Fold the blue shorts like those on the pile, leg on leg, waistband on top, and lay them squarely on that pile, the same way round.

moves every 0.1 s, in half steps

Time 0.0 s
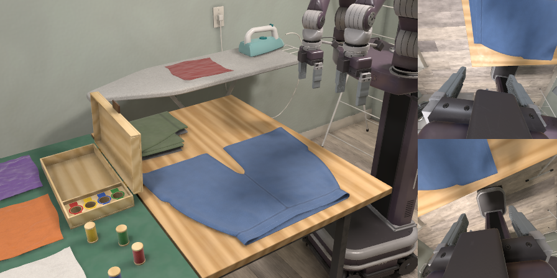C528 R582649625501600501470499595094e611541662 L591626536499600499470500595094e636536578

R501498502 L501498502
B504502503
B514506511
B528512521
B540517530
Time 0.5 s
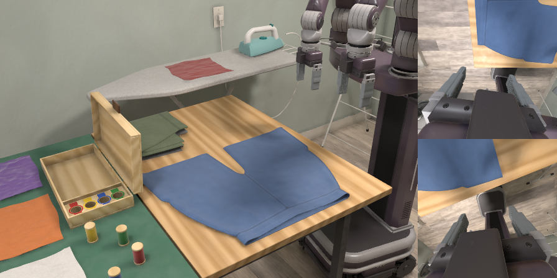C528 R577649617500600500466500594094e606541656 L591625528499600499466501594094e633536573

B549521536
B554524540
B554524541
B551523539
B544519533
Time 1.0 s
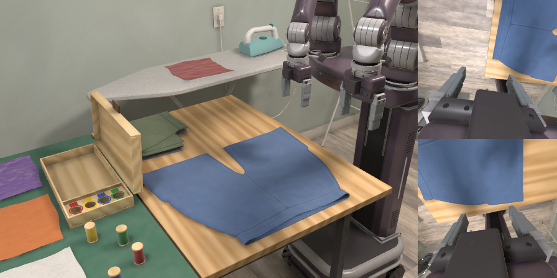C528 R560649583501600501453499588094e584541628 L586626497500600500453500588094e623536549

B533514525
B519508515
hold
hold
hold
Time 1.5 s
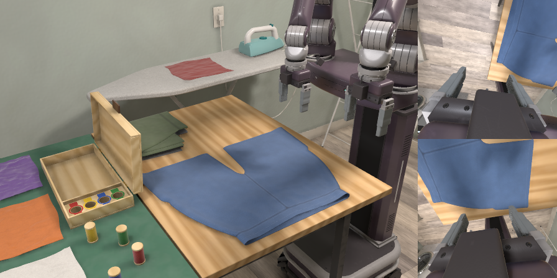C528 R558649575500600501450499586094e578540618 L587625490499600499449500586094e621535541

hold
hold
hold
hold
hold
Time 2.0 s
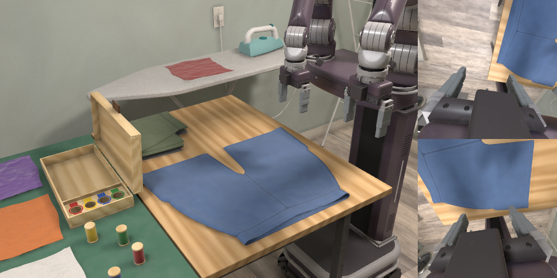C528 R557649574500600501450499586094e578541617 L586626489500600500450500586094e621536540

R502502509500496500500 L502502509500504500500
R501506513500492500500 L502510509500508500500
R500510516500486500500 L502518509500514500500
R500512523500484500495 L501520513500516500495
R503516528500480502500 L502524517498520500500
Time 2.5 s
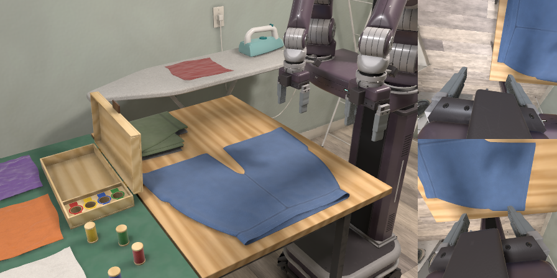C528 R558652577500600501442499582089e577541618 L587629491500600500458500591089e620536540

R504518532500476502497 L503528519498524501497
R504520534500474502500 L505532520500526502500
R503524536500472500497 L505536520500528500496
R501526537500470500500 L505540522500532500500
R502526542500468502496 L504542524500534500497
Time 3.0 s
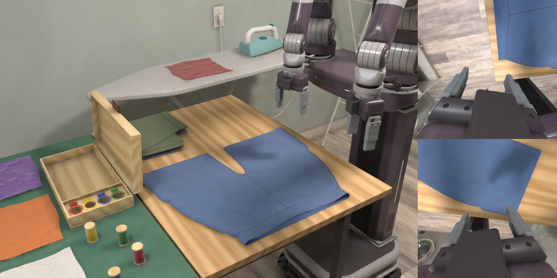C528 R558659587500600501422499562079e576541619 L588641496499600499485501599079e619537539

R503526544500466502500 L506544526498534501500
R505528547501464502496 L505546528498536501496
R505530547501462502500 L503548528498536500500
R503532546500462500496 L504550526500538500496
R502532548500462500500 L506550526500538502500
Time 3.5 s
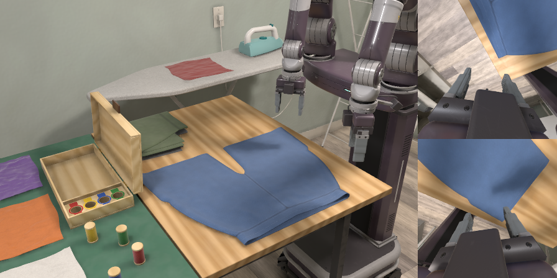C528 R559666598499600500406499535071e574544619 L588653502499600499516502599071e615541536

R502532548500462502496 L506548526500538502496
R504530549500460502500 L505550528498540500500
R504530549501460502496 L505548528498540500496
R502530548501462502500 L506548526500538502500
R501528544500464502497 L506546526500536502497
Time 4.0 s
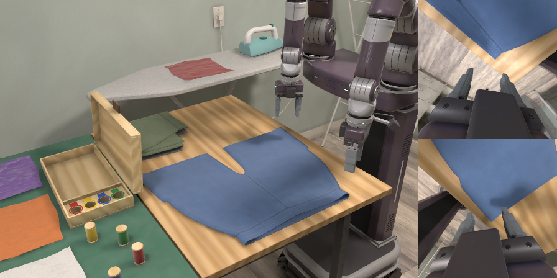C528 R560675610498600500400498500063e570549621 L589667508498600499550502587063e610547532

R504528542500466502500 L504544524498534501500
R504526542500468502497 L504542524498532500497
R502524540502468500500 L505540522500532500500
R503524538502470500500 L505540520500530502500
R504522534501474502500 L504536517500526502500
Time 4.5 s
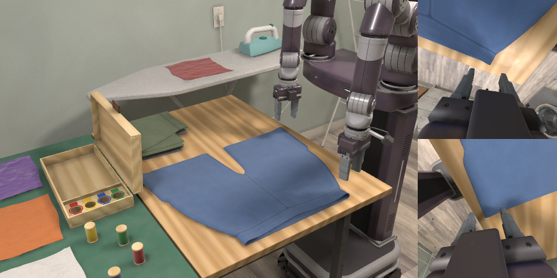C528 R561683621498600499406498467057e570556629 L590680514497600498575503566057e604554528

R503518530500476502496 L504530517498524500496
R503514528500478502500 L504524516498522500500
R502514523500482502500 L503522513500518500500
R501512519502486500500 L503518511500514502500
R500506515502490500500 L502512509500510502500
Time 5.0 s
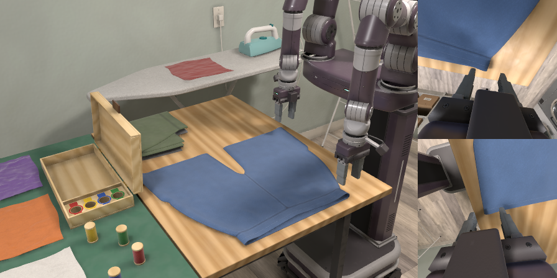C528 R561687627497600498412497452053e572561635 L591686517497600498585503553053e601561528

R502502509
L501500502
hold
L502498500500502500500
L500498500
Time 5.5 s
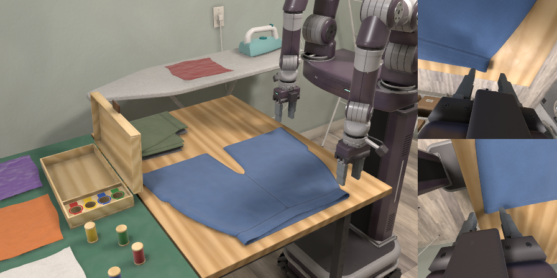C528 R561687628497600499413497450053e572561636 L591687518497600498587503550053e602562529

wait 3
R501498502 L501498502
L501496502
Le498498500
hold
hold
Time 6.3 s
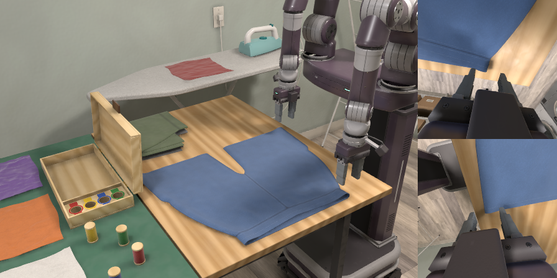C528 R561687628497600499413497450053e572561636 L591687518497600498587504550053e602561529

hold
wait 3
R500504502 L500504502
R500510502 L498510501
R498514501 L494514499
R495518503 L494520500
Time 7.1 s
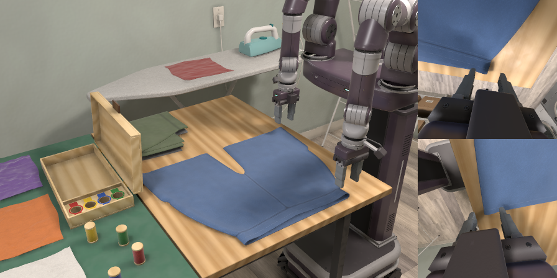C528 R561690628497600499413497450053e572563636 L590690518497600498587503550053e601564529

R495522503 L492524500
R494524500 L490524499
R494522500 L492522498
R496520501 L494520499500498500500
R498516501 L494516499
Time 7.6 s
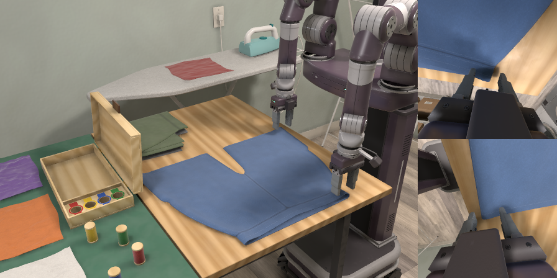C528 R559696628497600499413497450053e570569636 L588696517497600498586503550053e599570528

R498510501498500500500 L496510501
R498504501 L498504501
hold
hold
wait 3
R502500500 L502500500
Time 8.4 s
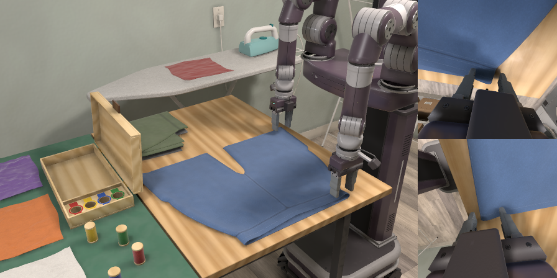C528 R559697628498600498413497450053e569571636 L587698517497600498586503550053e598572527

R502502500 L502502500
R500504502 L501504502
R500504502 L500504502
R501502502 L500502500
R502502500 L502502500
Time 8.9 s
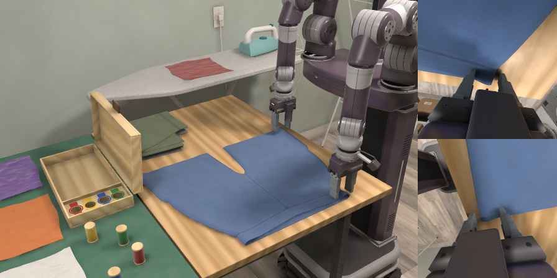C528 R558698628498600498413497450053e569572636 L587699517497600498586503550053e598573527

R502504500 L502502500
R501504502 L501502502
R501504502 L501504502
R502504500 L500504502
R502504500 L500504500
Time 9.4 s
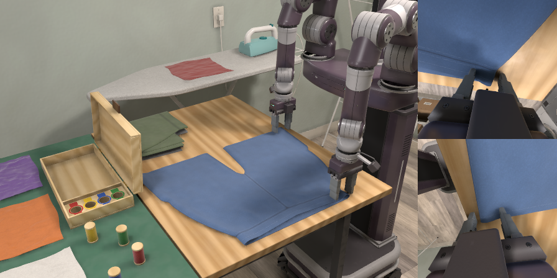C528 R558700628499600498413498450053e568573635 L587700517497600498586503550053e598574527

hold
R501502502
Re493500494
L501500502
hold
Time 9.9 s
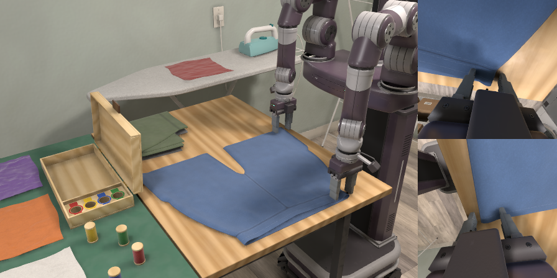C528 R559700628498600497413497450053e567573634 L587700517497600498586504550053e598575527

hold
hold
hold
R502500500
R500502500 L502502500
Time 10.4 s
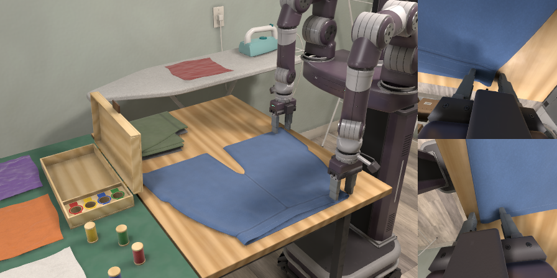C528 R559700628498600498413497450053e567573634 L587700517497600498586504551053e598575527

R500504500
R501504502 L501502502
hold
R500502500
R500504500 L502504500
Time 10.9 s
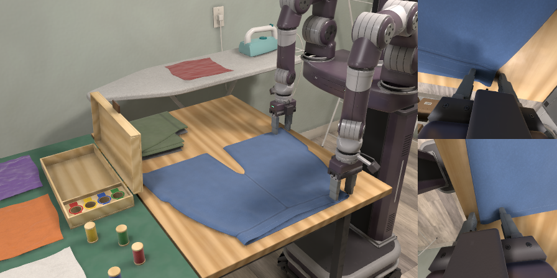C528 R559701628498600498413497450053e567574634 L587700517497600498586504550053e598575528

R500504500
L501502502
hold
hold
R500504500500502500494 L502504500500500500494
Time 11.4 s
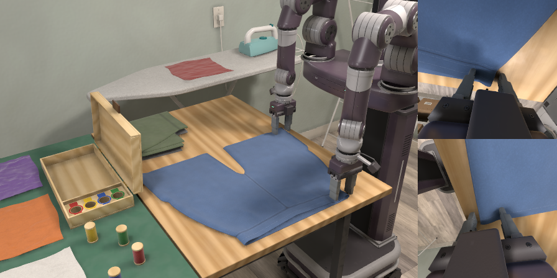C528 R559701628498600498413497450052e567575634 L587700517496600498586504550050e598575528

L500504500
R500504500500500500495 L500504502502500499494
R498504500 L500502500
R498502500500500500492 L500504500500500498493
R496502499 L498504500
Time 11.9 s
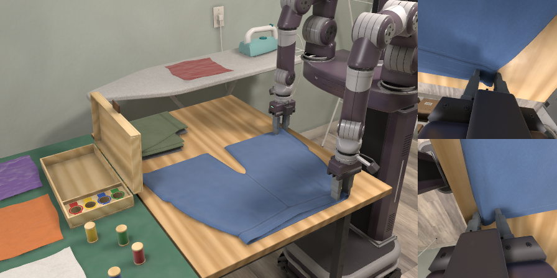C528 R558701627497600498413496451035e567575634 L586700517497600498586504550034e598575527

R498504500500500498496 L498504501500500500496
R497504497 L496504499
R498502500500500498494 L498502500500500498494
R496504499 L496502499
R498504500500500500494 L498504500500500498494
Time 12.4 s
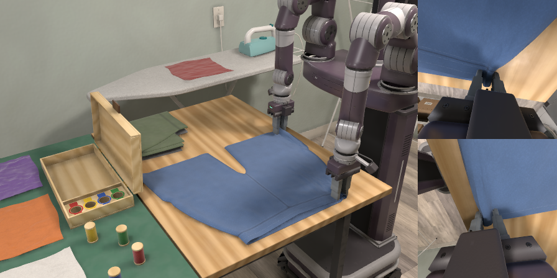C528 R556701626497600497413497450020e565575633 L585700516497600498586504550019e596575526

R498502500500500500500 L498504500
R500504502500500498495 L498504500500500500495
R498504500 L496502499
R498502500500500500494 L498502500500500500495
R496504499500500500500 L496504499
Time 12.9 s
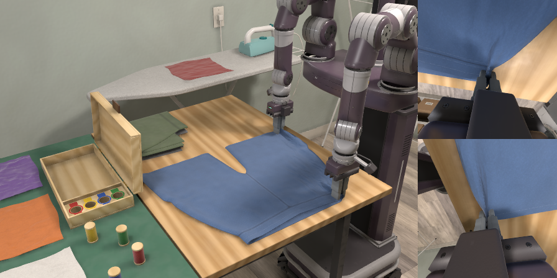C528 R555701626497600497413496450008e564574632 L584700516497600498586504550010e596575526

R498504501500500498497 L498502500500500500496
L497502497
R498504500 L495504497500500500495
R496504499 L495502497500500500495
R494502499
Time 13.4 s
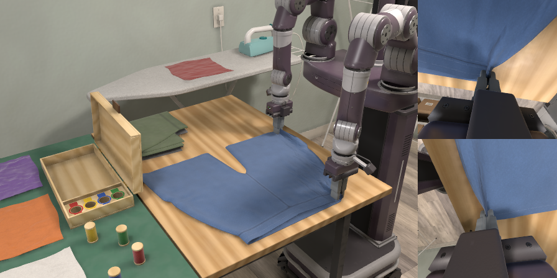C528 R555701626498600498413497450004e562574631 L583700515497600498586504550009e595575526

hold
L498502500
R500504502
hold
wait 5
R498496500 L498500500
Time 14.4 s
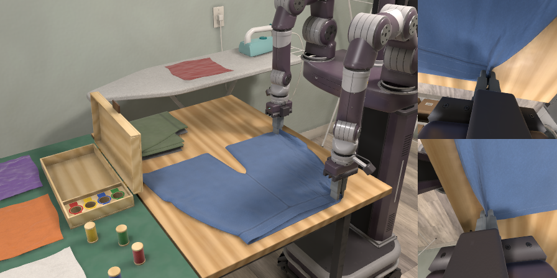C528 R554701626498600497413497450004e561574631 L583700515497600499586504550009e595575526

R496486499 L497498497
R494476499 L497492497
R492466498 L497488497
R491460496 L495484497
R489456493 L496482499
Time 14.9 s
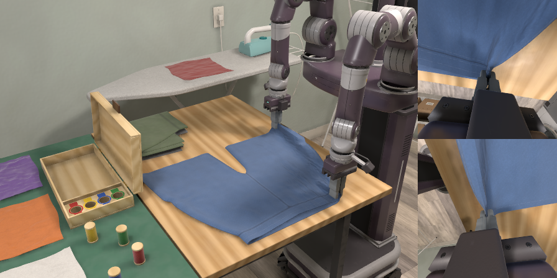C528 R552693624498600497413497450004e560567631 L581698514497600498586504550008e595573526

R485450492 L495478497
R482446491501500502500 L493478496
R478446488 L493478496
R477446486 L493478496
R475448485 L491478496
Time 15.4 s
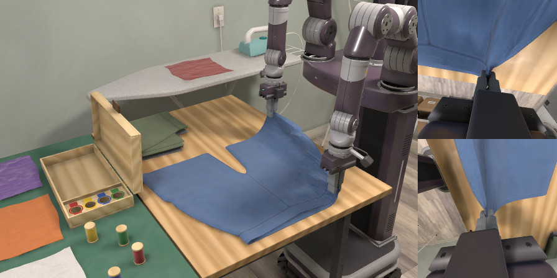C528 R546679621497600498413496450004e559554629 L579692513497600498586504550008e595568527

R471452484 L493480496
R473458485 L495482497
R478468490 L495484497
R481476493500500500500 L496488499
R484476492 L498488500
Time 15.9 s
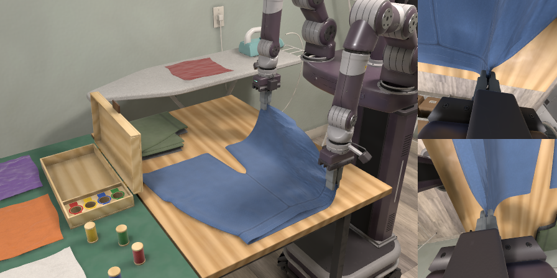C528 R540670618497600499413496450004e555544627 L578688512497600498586504550008e596565529

R481470487 L497486497
R469462482 L493482496
R460456478 L491480496
R457458475 L491480496
R456462477 L493482496
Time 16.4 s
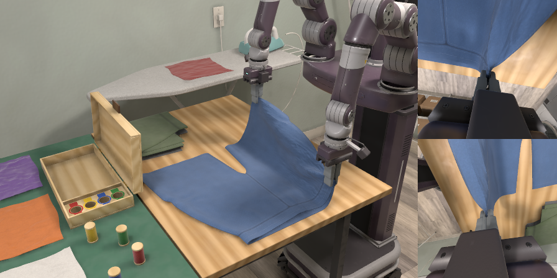C528 R530660611497600498413497450004e559540630 L575684511497600498586504550008e597562530

R458466477 L493482496
R462468478 L493484496
R468472481 L495486497
R473478485 L497488497
R478484488 L496490499
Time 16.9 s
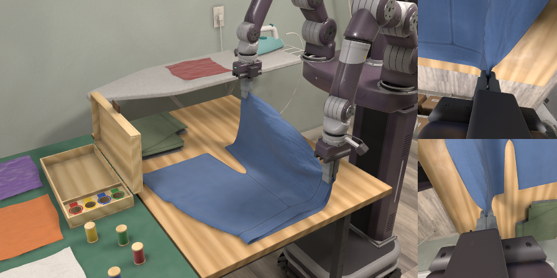C528 R521653606497600498413497450004e559540630 L573680510497600498586504550008e598560531

R485490492 L498492500
R492494498
hold
hold
hold
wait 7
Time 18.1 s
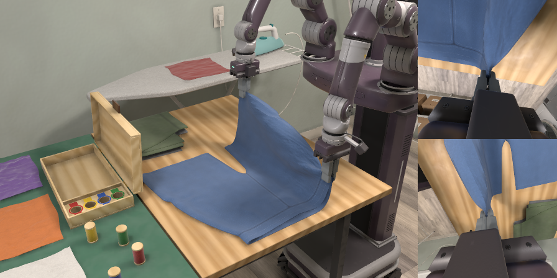C528 R519652605497600498413497450004e558540630 L573680509497600498586504550008e598560531

B502500500
B510500500
B523500500
R496502499500500500500 B535500500
B545500500
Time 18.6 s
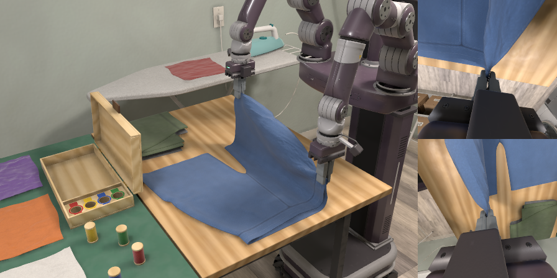C528 R513652601496600498413496450004e551540626 L567679506496600498586504550008e590560527

B554500499
B559500499
B559500500
B557499500
B553499499
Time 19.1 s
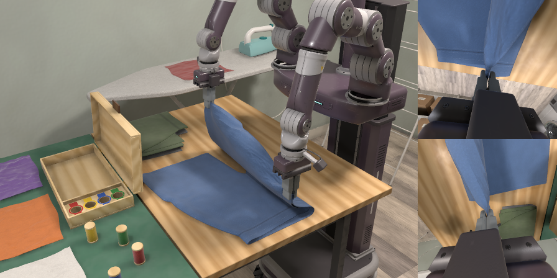C528 R485652586497600499413497450004e525540611 L539680490497600499587503550008e564560512

B547500499
B536500500
B525500500
B512500500
hold
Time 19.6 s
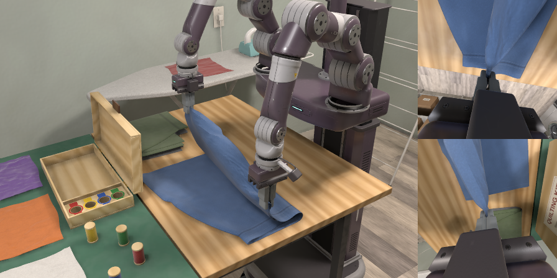C528 R470652577497600498413497451004e510540603 L524680481497600499587503550008e549559503

R505496503
hold
hold
hold
hold
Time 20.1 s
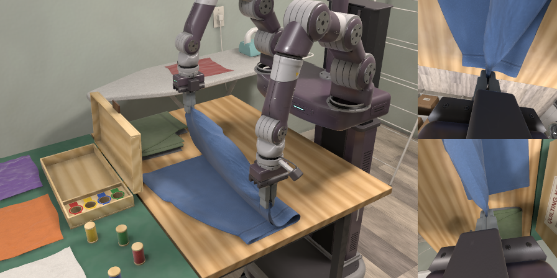C528 R471652577497600498413497451004e510540602 L524680482497600498587503550008e549560503

hold
hold
hold
hold
R493502496 L498500500
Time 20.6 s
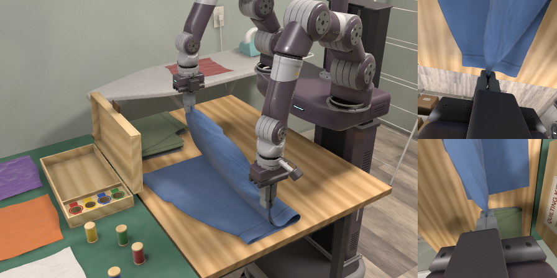C528 R471652578497600498413496451004e510540602 L525680482497600498587504550008e549560503

R485506492 L498502500
R478510488 L498504500
R475512485 L497506497
R469516482 L495506497
R464520480500500502500 L493508496
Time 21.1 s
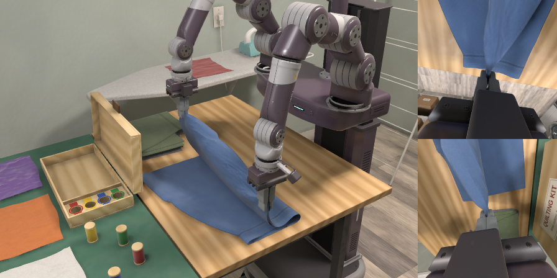C528 R466655574497600499413497451004e505544599 L523681481497600498587503550008e548562503

R460524478 L493510496
R460528478 L495512497
R459532475498500501500 L493512494
R459536475497500503500 L493512496
R460538478 L493512496
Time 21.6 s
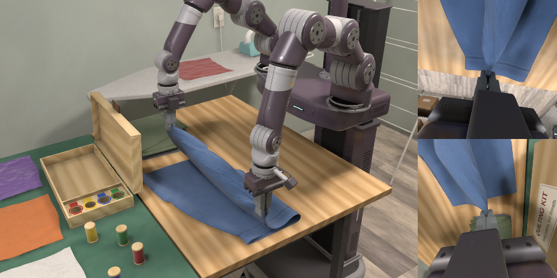C528 R455663568497600498413496450004e495555594 L521685480497600498587503550008e546565501

R462542478 L493514496
R464544479 L495516497
R466546479 L493516494
R471546482499500504500 L495514497
R475548485 L495514497
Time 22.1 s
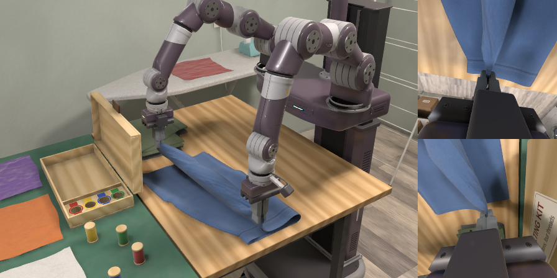C528 R444677561496600498413495450004e487568588 L519689478497600498587503550008e544570499

R478548488 L497514497
R480548489498500501500 L497514497
R484546492 L497512497
R487542493 L498510500
R491536496 L498508500
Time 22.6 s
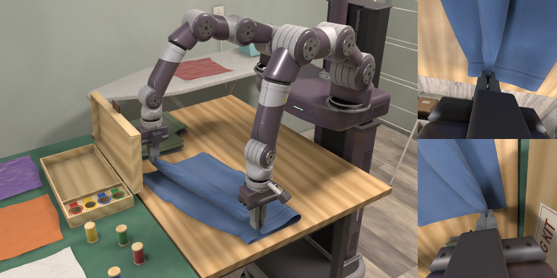C528 R439689558495600497413494450004e482581586 L517693477497600498587504550008e542573498

R493532496499498504500 L500508500
R494524499 L500506500
R496518499500500502500 L500504500
R498508500
hold
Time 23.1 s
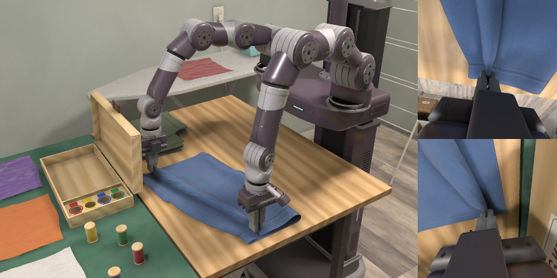C528 R437697557494600497414493450004e481587585 L517695477497600498587504550008e542575498

hold
hold
L502498500500500500505
R500498502500500502511 L500498500500500500510
R498498500 L499498498500500500506
